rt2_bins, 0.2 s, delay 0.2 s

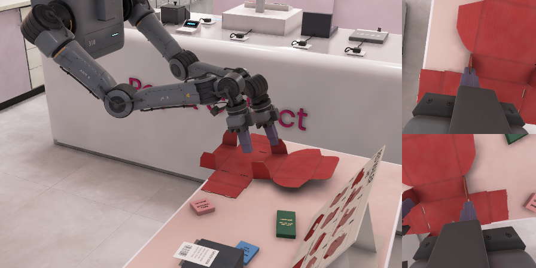R 691 -99 107, 30 0 -95, 1 -100 0, 0. L 719 93 56, 39 4 -92, 2 -100 -3, 2. Base. Camera 1163 -1378 795, -40 81 -43, 89 45 1

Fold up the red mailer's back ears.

0 127 128 127 127 133 128 254 122 128 128 128 101 128 255 128 128 128
